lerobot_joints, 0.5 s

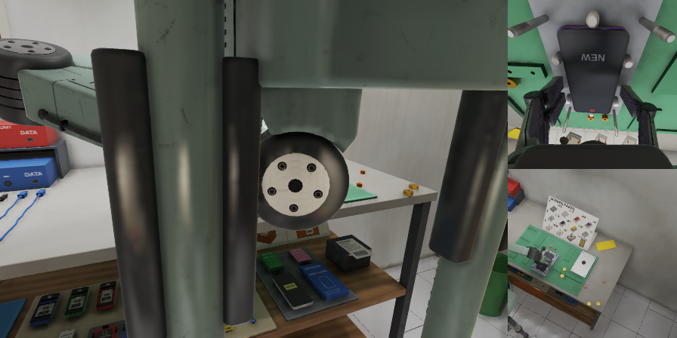R joints -65 104 76 141 88 81 -82, 596 -58 54, 33 -5 -94, -3 100 -6, 84. Torso joints 592. Base. Camera -58 154 284, 90 -33 -28, -34 -94 1
{"j1.pos": -64.6, "j2.pos": 104.4, "j3.pos": 75.7, "j4.pos": 140.6, "j5.pos": 88.2, "j6.pos": 81.1, "j7.pos": -81.6, "grip.pos": 70, "t1.pos": 591.9, "forward.pos": 0.0, "left.pos": 0.0, "turn_left.pos": 0.0}

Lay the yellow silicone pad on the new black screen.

{"j1.pos": -59.6, "j2.pos": 105.7, "j3.pos": 72.2, "j4.pos": 131.5, "j5.pos": 77.5, "j6.pos": 85.6, "j7.pos": -66.7, "grip.pos": 70, "t1.pos": 591.9, "forward.pos": 0.0, "left.pos": -0.1, "turn_left.pos": 0.0}
